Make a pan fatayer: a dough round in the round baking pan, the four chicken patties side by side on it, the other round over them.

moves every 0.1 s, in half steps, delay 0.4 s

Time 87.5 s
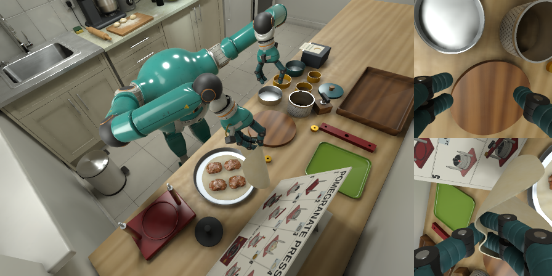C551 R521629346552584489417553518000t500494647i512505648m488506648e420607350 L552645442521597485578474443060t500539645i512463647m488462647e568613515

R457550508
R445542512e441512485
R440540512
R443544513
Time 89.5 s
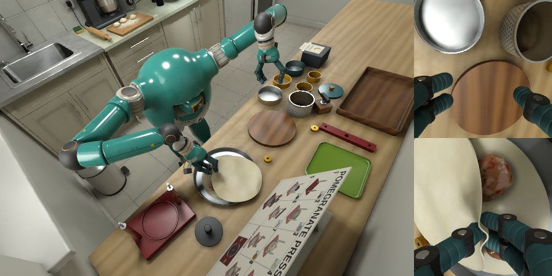C551 R482677354552585489417553518000t500494647i512505648m488506648e379625345 L552645442521597485578474443060t500539645i512463647m488462647e568613515

hold
hold
hold
R500490500t500507497m500494498
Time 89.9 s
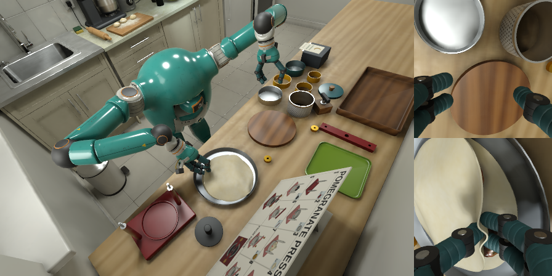C551 R475679355552585489417553518000t500494647i512505648m488506648e371625347 L552645442521597485578474443060t500539645i512463647m488462647e568613515

R498480501t500497500i500503500m500504500
R494474502t500476501i500525501m500524501
R485472503t500464500i500540499m500534500
R475464506t500463499m500536499
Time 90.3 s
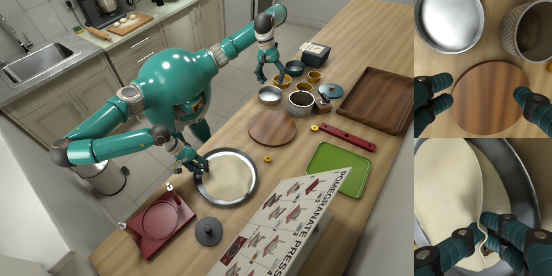C551 R474679355552585489417553518000t500494647i512505648m488506648e370625347 L552645442521597485578474443060t500539645i512463647m488462647e568613515

R469456507t500477498i500523498m500524498
R469448507t500489498i500511498
R470440506i500505499
R470426506
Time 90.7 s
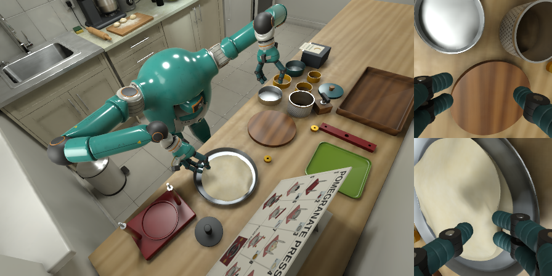C551 R473674356552585489417553518033t500474648i512525649m488524649e369622349 L552645442521597485578474443060t500539645i512463647m488462647e568613515

R467416506
R470426506
R477446506500500500500
R488472504
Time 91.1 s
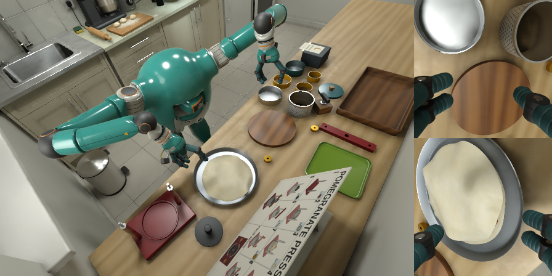C551 R466663357552585489417553518078t500452646i512547647m488547647e362618353 L552645442521597485578474443060t500539645i512463647m488462647e568613515

R497490500
hold
hold
hold
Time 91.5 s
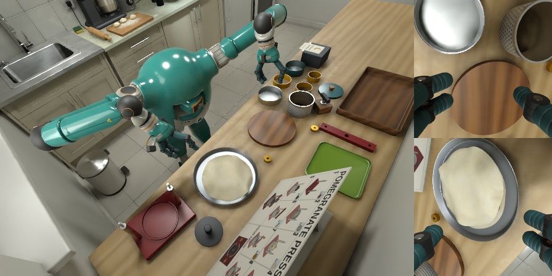C551 R460648359552585489417553518080t500451646i512548647m488548647e357614358 L552645442521597485578474443060t500539645i512463647m488462647e568613515

hold
hold
hold
hold
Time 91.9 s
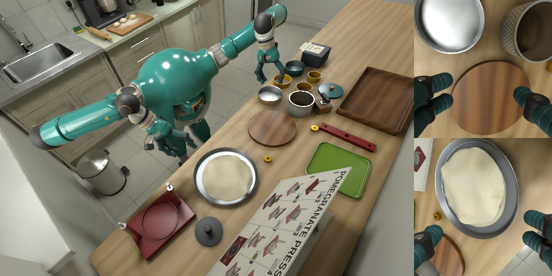C551 R460646358552585489417553518080t500451646i512548647m488548647e357614358 L552645442521597485578474443060t500539645i512463647m488462647e568613515

hold
hold
hold
hold
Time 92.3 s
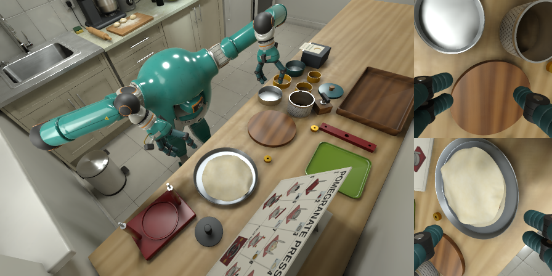C551 R460646358552585489417553518080t500451646i512548647m488548647e357614358 L552645442521597485578474443060t500539645i512463647m488462647e568613515

hold
hold
hold
hold
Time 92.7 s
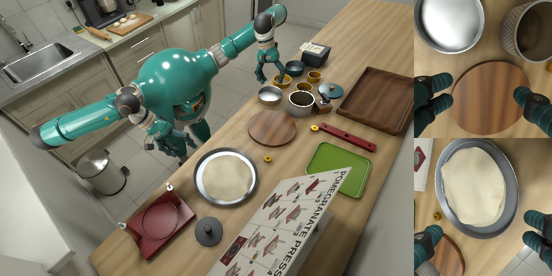C551 R460646358552585489417553518080t500451646i512548647m488548647e357614358 L552645442521597485578474443060t500539645i512463647m488462647e568613515

done
